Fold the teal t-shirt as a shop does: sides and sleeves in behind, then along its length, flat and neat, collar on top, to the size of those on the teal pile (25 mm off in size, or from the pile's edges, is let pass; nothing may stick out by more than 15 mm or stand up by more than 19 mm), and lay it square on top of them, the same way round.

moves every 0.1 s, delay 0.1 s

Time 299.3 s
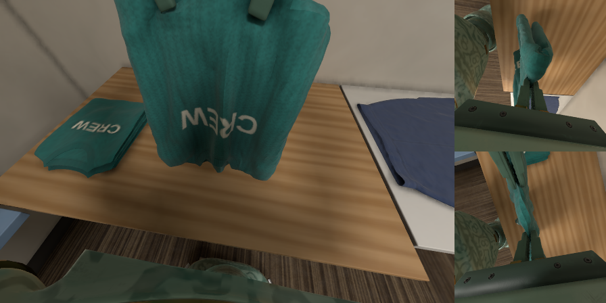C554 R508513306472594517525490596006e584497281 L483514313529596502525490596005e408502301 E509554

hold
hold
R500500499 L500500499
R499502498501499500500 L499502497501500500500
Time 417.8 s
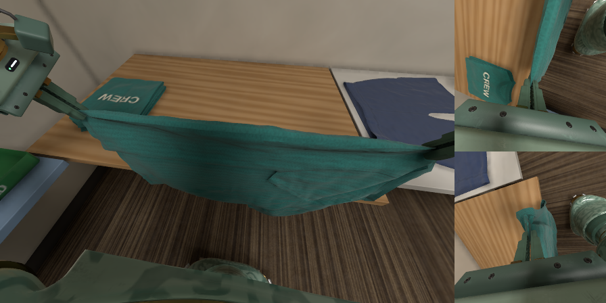C554 R582554288505596529485529406005e634526231 L427554312504596529485530406003e365528265 E509554

R503513524e497500509 L503513523
R504512525 L503512525
R505510526 L504511526
R505509527 L504509527
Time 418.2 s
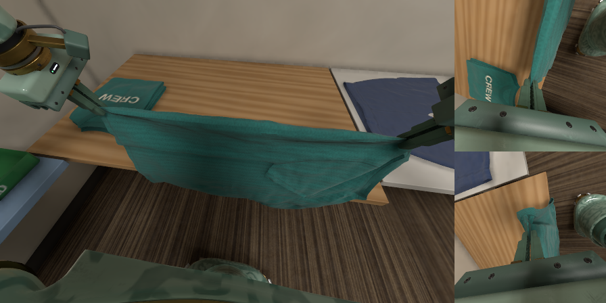C554 R584560298505596529484529406005e633526236 L429560322504596529485529406003e367529269 E509554

R505507529 L504507529
R504505527 L504505527
R504503524 L503504524
R503502519 L502502519
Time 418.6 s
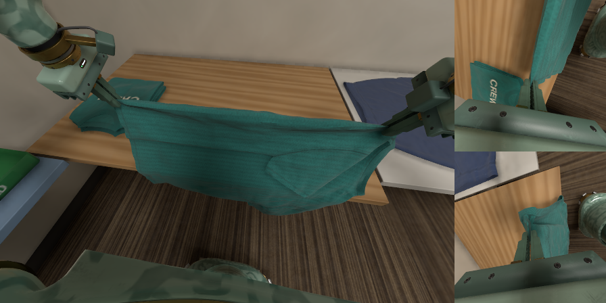C554 R586563309505596529485529406005e632527242 L431563334504596529485529406003e371528276 E509554

R503500514 L502500514
R502499507 L501499507
hold
hold
